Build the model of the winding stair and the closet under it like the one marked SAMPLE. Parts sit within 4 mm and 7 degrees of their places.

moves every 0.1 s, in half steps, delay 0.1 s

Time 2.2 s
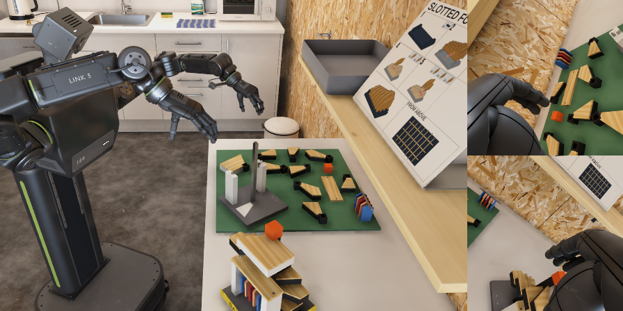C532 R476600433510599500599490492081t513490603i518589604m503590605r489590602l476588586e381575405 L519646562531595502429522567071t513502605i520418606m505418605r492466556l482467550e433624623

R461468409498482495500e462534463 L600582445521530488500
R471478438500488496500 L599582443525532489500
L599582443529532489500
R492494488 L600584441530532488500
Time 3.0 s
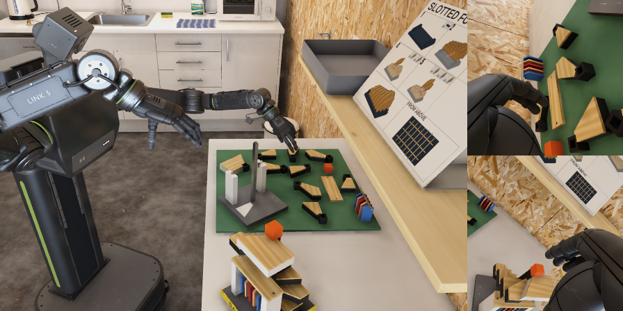C532 R470594415514599501599486504081t513490603i518589604m503590605r489590602l476588586e373582397 L553673546545589513459507591072t513503604i520418605m505418605r492466556l482467550e460650592

L542538471534516498500
L518518484532508502500
hold
hold
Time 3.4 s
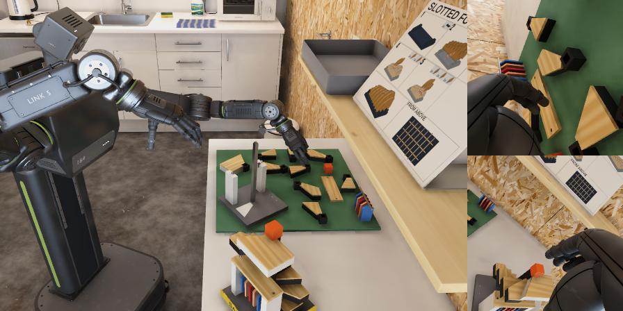C532 R470594415514599501599486504081t513490603i518589604m503590605r489590602l476588586e373582397 L563681541548585522470492595072t513503604i520418605m505418605r492466556l482467550e467649578

hold
hold
L497498501
hold
hold
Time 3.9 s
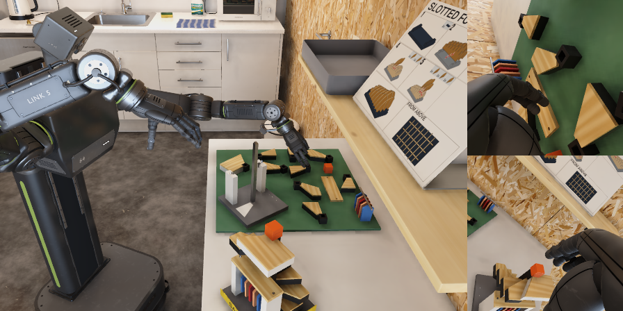C532 R470594415514599501599486504081t513490603i518589604m503590605r489590602l476588586e373582397 L563681541548584525471488595072t513503604i520418605m505418605r492466556l482467550e468648576

R496498500 L495496502
hold
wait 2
L497500501t500499500i500501500
L496516500t500494500i500505500m500505500
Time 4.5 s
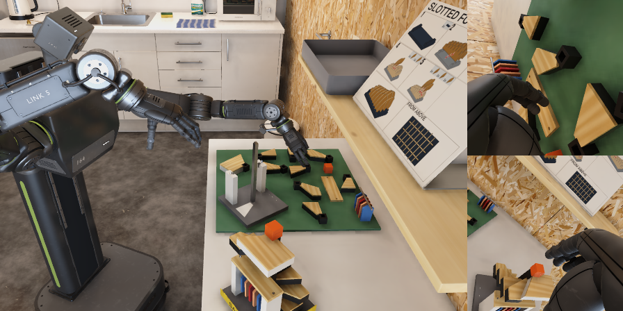C532 R470594415514599501599486504081t513490603i518589604m503590605r489590602l476588586e372582397 L563680541548584525471488595072t513503604i520418605m505418605r492466556l482467550e468648577

L496536500
L496556500t500495500i500505500m500505500
L498566499t500495500i500505500m500505500
L498562499t500495500i500505500m500505500
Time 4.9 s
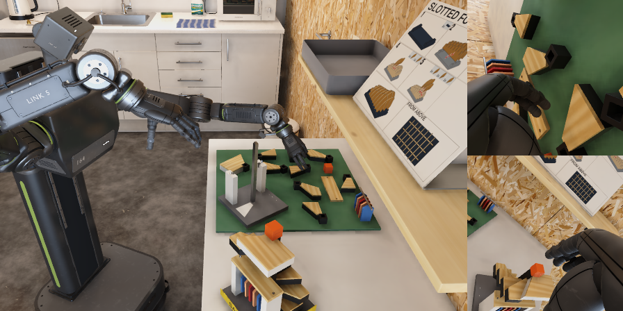C532 R470594415514599501599486504081t513490603i518589604m503590605r489590602l476588586e372582397 L563686541548584525471488595061t513497604i520424605m505423605r492466556l482467550e467650576

L498550499t500495500i500505500m500505500
L496530500t500495500i500505500m500505500
Lt500495500i500505500m500505500
L497502501t500496500i500505500m500505500
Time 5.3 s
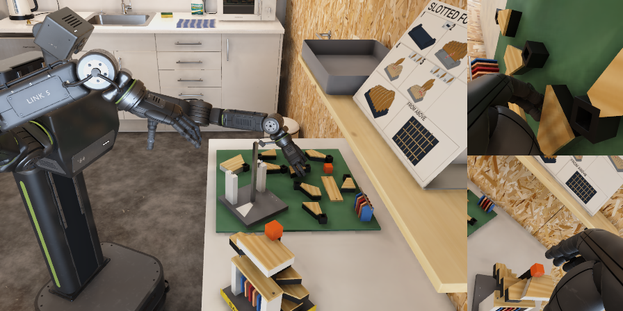C532 R470594415514599501599486504081t513490603i518589604m503590605r489590602l476588586e372582397 L563694541548584525471488595049t513491604i520430605m505429605r492466556l482467550e466653575

Lt500496500i500505500m500505500
Lt500496500i500505500m500505500
Lt500496500i500505500m500505500
Lt500496500i501505500m500505500
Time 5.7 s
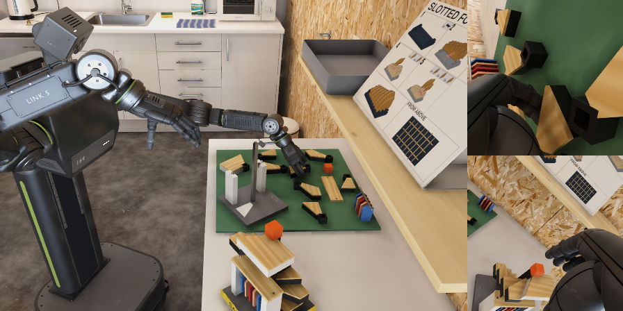C532 R469594415514599501599486504081t513490603i518589604m503590605r489590602l476588586e372582396 L563695541548584525471488595039t513486604i519435605m505436605r492466556l482467550e466653575

Lt500496500i501505500m500505500
Lt500496500i500505500m500505500
Lt500496500i500505500m500505500
Lt500501500i500500499m500505500
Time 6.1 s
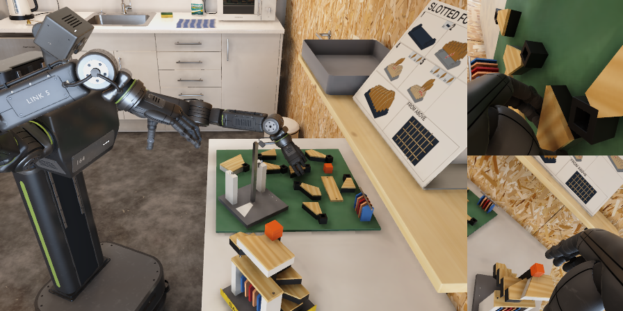C532 R469594415514599501599486504081t513490603i518589604m503590605r489590602l476588586e372582397 L563695541548584525471488595030t513483605i520439606m505442605r492466556l482467550e466653575

Li500499500m500506500
Lt500496499i500503499m500502499
Lt501486497i499507499m500503498r500500498l501500498
Lt502478495i499510498m500506497
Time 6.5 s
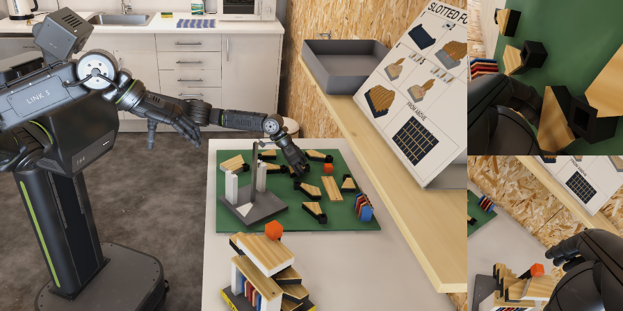C532 R470594415514599501599486504081t513490603i518589604m503590605r489590602l476588586e372582397 L563695541548584525471488595029t513484604i520440605m505445606r492466556l482467550e466653575

Lt502477494i499511498m500508496r500500497
Lm500509496l501500498
Lr500500498
Lr500500498l500500498
Li499511497r500500498l500500498
hold
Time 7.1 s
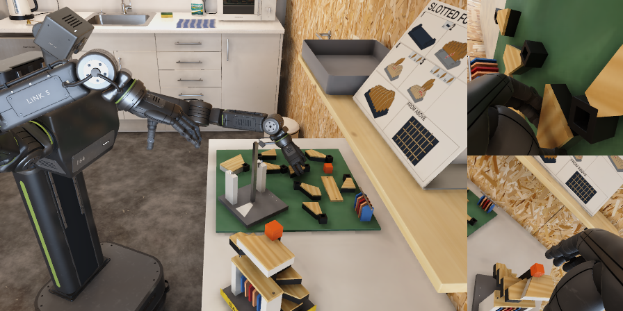C532 R470594415514599501599486504081t513490603i518589604m503590605r489590602l476588586e372582397 L563695541548584525471488595025t513481604i520441605m506445605r492466551l482467546e466653575

Lr500500498l500500498
L497490501
L497472501
L497444501500498500500r500499498l500499499
L497414501500494500500
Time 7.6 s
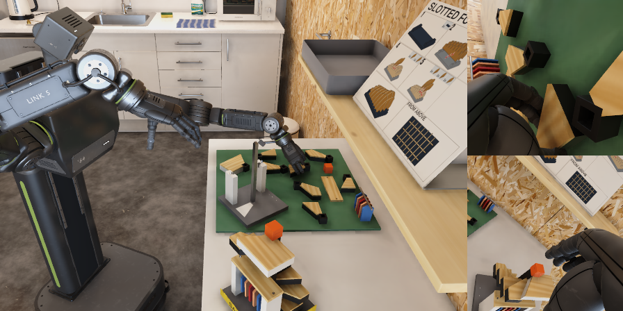C532 R470594415514599501599486504081t513490603i518589604m503590605r489590602l476588586e372582397 L563693541548584526471488595025t513481604i520441605m506445605r492466549l482467544e466653575

L498388499498490499500
L498372499498488499500t502480494i498511497m499510497r500499499l500499499e516446508
L496364498498486499500
L496362498498484499500
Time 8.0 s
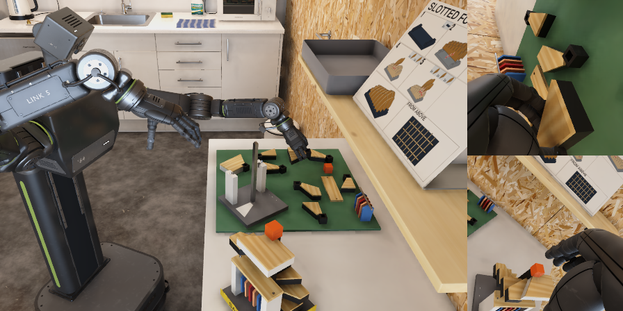C532 R470594415514599501599486504081t513490603i518589604m503590605r489590602l476588586e372582397 L563675541547584527466489593023t513479604i520442605m505446605r492465548l482466543e468648577

L489362490498484499500
L479366479498482499500
L461378460498482499500e511448492
L444394441498480499500e506444501
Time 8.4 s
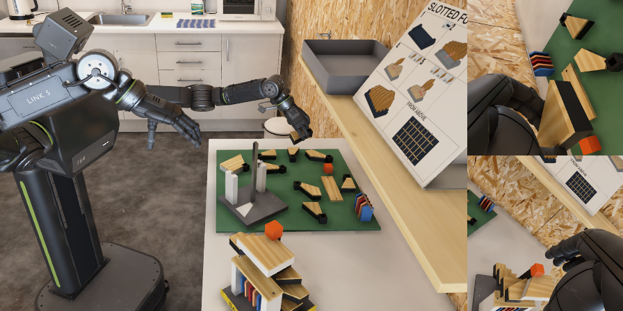C532 R470594415514599501599486504081t513490603i518589604m503590605r489590602l476588586e373582397 L561654539544584531457490590023t513480604i519443605m505446605r492465547l482465543e470638577

L429414425498482499500e504442506
L418434416498482499500e501444507
Re504502500 L412448409498484499500e503440499
L410456405496484498500e502436492
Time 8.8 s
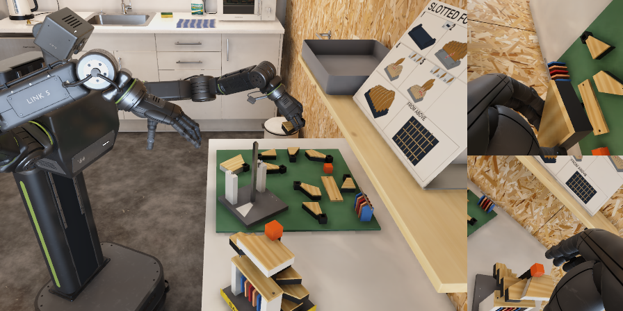C532 R469594415514599501599486504081t513490603i518589604m503590605r489590602l476588586e372582397 L550640527542584535448491585023t513480604i519443605m505446605r492465547l482465543e471629578

L409458402497484501500e499426482
L409460402497484501500e501422470
L408460404497484501500e500418458
L408458404498484499500e493406448
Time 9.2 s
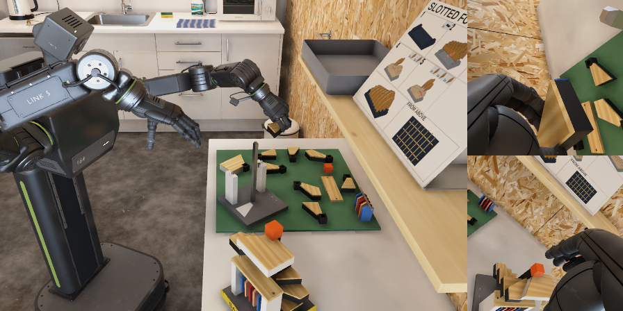C532 R470594415514599501599486504081t513490603i518589604m503590605r489590602l476588586e373582397 L536633511539584537440492580023t513480604i519443605m505446605r492465547l482465543e471618576

L408458404498484499500e486398440
L410456405498484499500e477390430
L413466411498484499500e473398426
L419482418498484499500e471416425
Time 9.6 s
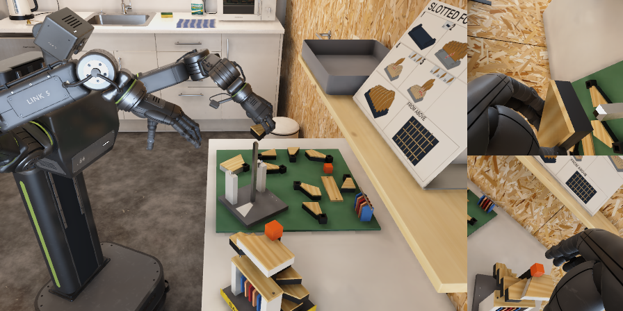C532 R470594415514599501599486504081t513490603i518589604m503590605r489590602l476588586e373582397 L522626495536584540433493574023t513480604i519443605m505446605r492465547l482465543e469602567

L436506437498486499500e476440438
L460530462498490499500e484464459
L483536483e490480478
L495528497
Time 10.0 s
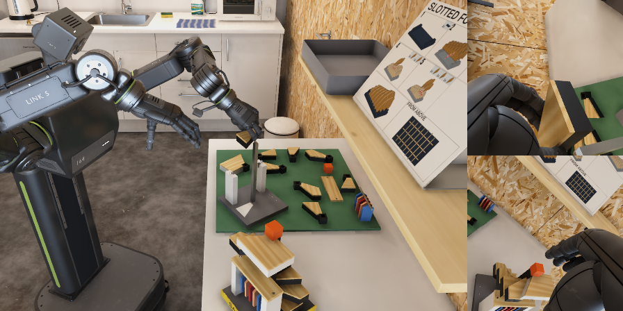C532 R469594414514599501599486504081t513490603i518589604m503590605r489590602l476588586e373582397 L512628484534584542428494569023t513480604i519443605m505446605r492465547l482465543e465590557

hold
hold
hold
hold
hold
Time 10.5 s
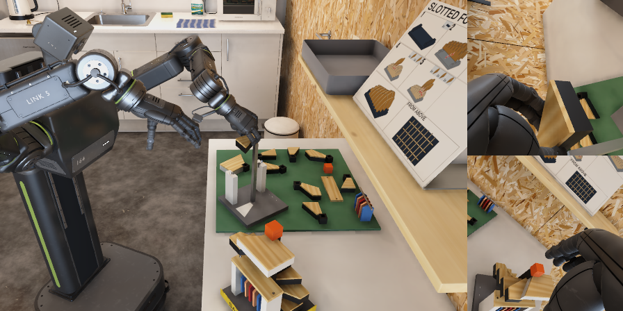C532 R469594415514599501599486504081t513490603i518589604m503590605r489590602l476588586e373582396 L512630484534584542428494569023t513480604i519443605m505446605r492465547l482465543e465589556

hold
L500500504t501479494i500510498r499499499
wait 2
L499498502
hold
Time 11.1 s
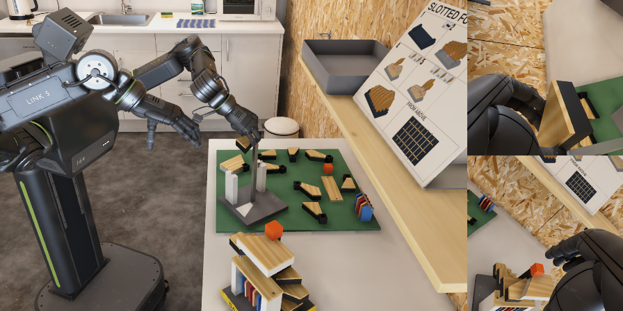C532 R469594415514599501599486504081t513490603i518589604m503590605r489590602l476588586e373582396 L512631484533584542428494569023t512479604i521442605m505446605r491464547l482465543e465589556

hold
hold
L500504504492494498500e496494503
L503510508486490498500e494488508
L502516510486490498500e494488508
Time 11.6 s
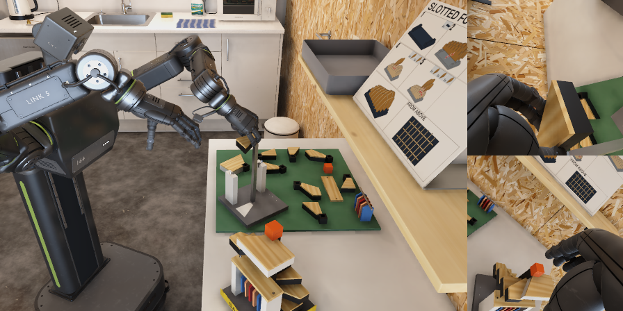C532 R469594415514599501599486504081t513490603i518589604m503590605r489590602l476588586e373582396 L513631484533585541427496568023t512479604i521443605m505446605r491464547l482465543e465589556

L500520509490492498500e494490504
L499522506e496494498
L499522502e496494494
L499514502e498496495
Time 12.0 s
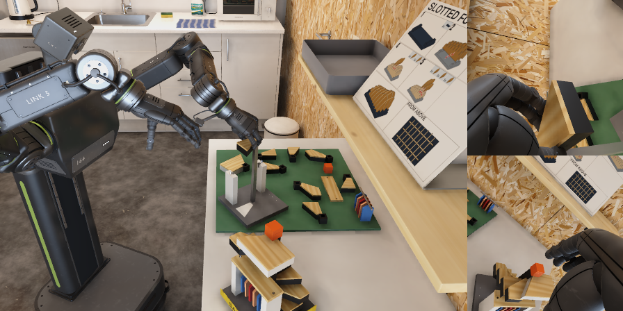C532 R469594415514599501599486504081t513490603i518589604m503590605r489590602l476588586e373582396 L513634485533587538424500565023t512479604i521443605m505446605r491464547l482465543e464587558

hold
hold
hold
L499518502
L499538502500502500500
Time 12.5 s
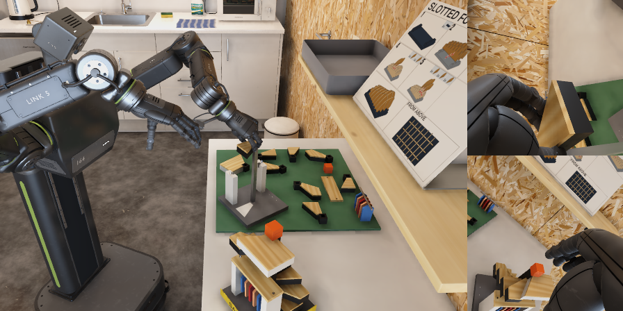C532 R469594415514599501599486504081t513490603i518589604m503590605r489590602l476588586e373582396 L513636485533587538424501565023t512479604i521443605m505446605r491464547l482465543e463586557

L499564502
L499580502
L496592503t503480494i498511497e518536489
L496596503e518536486
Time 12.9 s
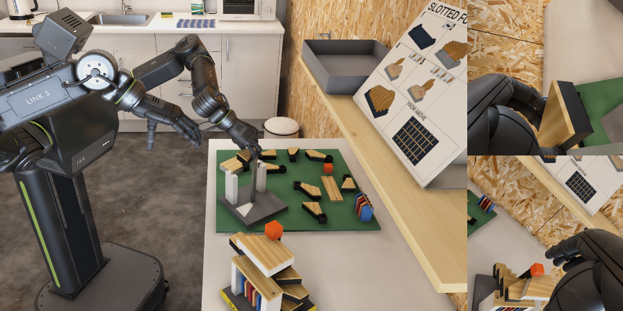C532 R469594415514599501599486504081t513490603i518589604m503590605r489590602l476588586e373582396 L513644485533587538424500565023t512479604i521443605m505446605r491464547l482465543e465590557

L496598503e517538483
L497598501
L497596501499500502500
L498596504
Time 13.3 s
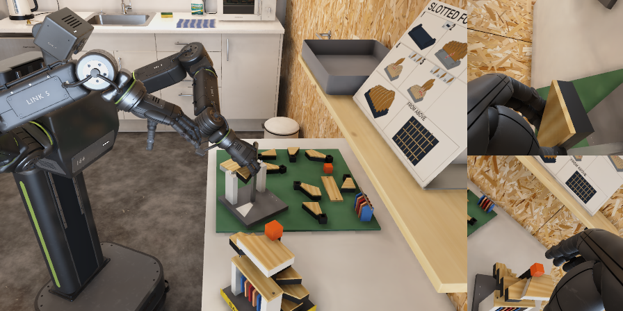C532 R469594415514599501599486504081t513490603i518589604m503590605r489590602l476588586e373582396 L513660485533587538424500565023t513480604i520443605m505446605r491464547l482465543e468596555

L498596504
L496596503e515550478
L497594501
L497588501e513558482
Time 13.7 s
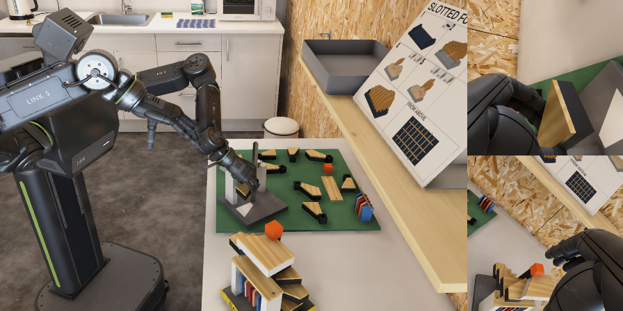C532 R469594415514599501599486504081t513490603i518589604m503590605r489590602l476588586e373582397 L513676485532587538424500565023t513479604i520443605m505446605r491464547l482465543e471604552

L497572501e512560492
L498552504e510552498
L498528504e506534501
hold
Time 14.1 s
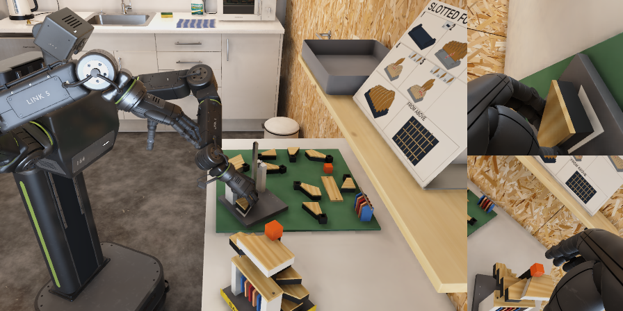C532 R469594415514599501599486504081t513490603i518589604m503590605r489590602l476588586e373582396 L513688485532587538424500565023t512480604i520443605m505446605r491464547l482465543e473613550

hold
hold
hold
hold
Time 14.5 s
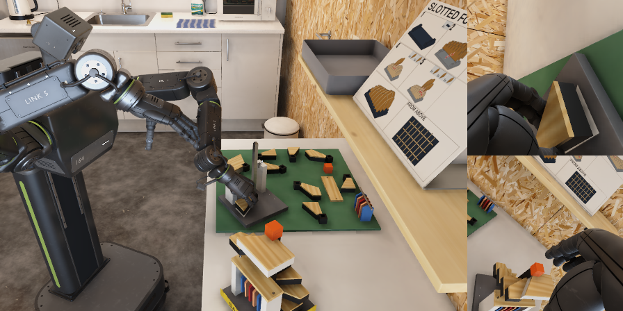C532 R469594414515599501599485504081t513490603i518589604m503590605r489590602l476588586e373582396 L513689485532586539424499565023t511479604i520443605m505445605r491464547l482465543e473614550

Lt506480494
L502510505
Lt506482495i499510497m500509496
L503510504501498503500t506486496i499508498m500507497
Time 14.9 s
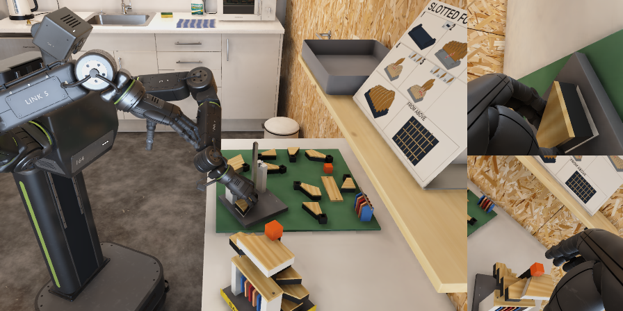C532 R469594414514599501599485504081t513490603i518589604m503590605r489590602l476588586e373582396 L513689485532586539424499565023t511479604i520443605m505445605r491464547l482465543e473614550

L505510504504494506500t506489498i499506499m500506498
L505508504506492507500t506491498i499505499m500505499
L503506504507490508500t501492499i499504499m500504499
L501504503t500493499i500503499m500503499r500500501
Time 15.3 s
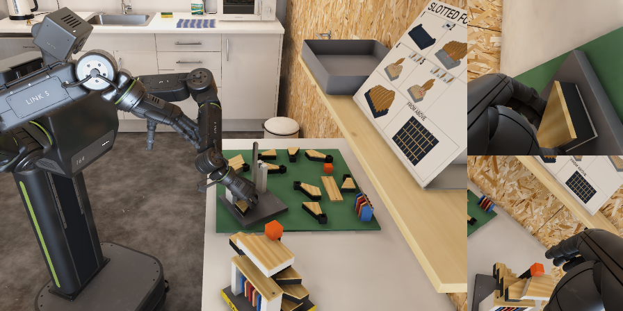C532 R469594414514599501599486504081t513490603i518589604m503590605r489590602l476588586e373582396 L513690485530586542422496563024t512480604i520443605m505445605r491464547l482465543e473615548

L499504502t498493499l501500501
Lt499494499i500502500m500502499
L499506502r500500501l501500502
Lt500495499r500501502
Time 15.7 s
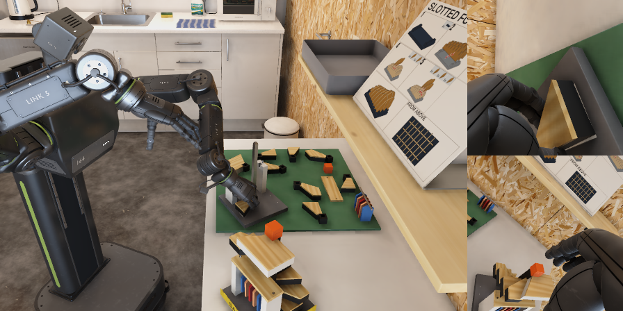C532 R469594415514599501599486504081t513490603i518589604m503590605r489590602l476588586e373582396 L513691485526585545420493560024t512480605i520443605m505446605r491464548l482465543e473615546

Ll500501501
Li500501500l500501501
hold
Lr500500501
hold
Lt500497500m500501500
L498506504t500499500m500501500r500500499
Lt500501500i500499500m500499500
Lt500501500i500498500m500498500
L498498504t500502500i500497500m500497500
